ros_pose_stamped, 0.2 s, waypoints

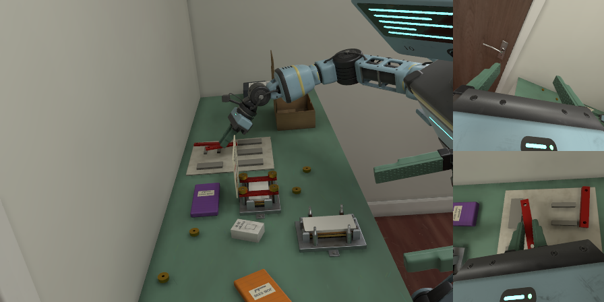R 705 -476 891, 66 15 -74, 23 -97 1, 17. L 430 491 1230, 98 -5 -18, 0 -96 27, 110. Base. Camera 571 881 1506, 8 -90 -43, -99 -4 -11
right_pose: {position: {x: 0.7050, y: -0.4759, z: 0.8914}, orientation: {x: -0.926, y: -0.111, z: -0.359, w: 0.038}}
right_gripper: {position: 0.0170}
left_pose: {position: {x: 0.4303, y: 0.4906, z: 1.2297}, orientation: {x: 0.763, y: 0.085, z: 0.632, w: 0.105}}
left_gripper: {position: 0.1100}
base: {forward: 0.0000, left: 0.0000, turn_left: 0.000}

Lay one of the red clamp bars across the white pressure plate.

right_pose: {position: {x: 0.6563, y: -0.4329, z: 0.9064}, orientation: {x: -0.917, y: -0.170, z: -0.354, w: 0.065}}
right_gripper: {position: 0.0123}
left_pose: {position: {x: 0.4302, y: 0.4908, z: 1.2296}, orientation: {x: 0.764, y: 0.085, z: 0.631, w: 0.105}}
base: {forward: 0.0000, left: -0.0002, turn_left: 0.000}
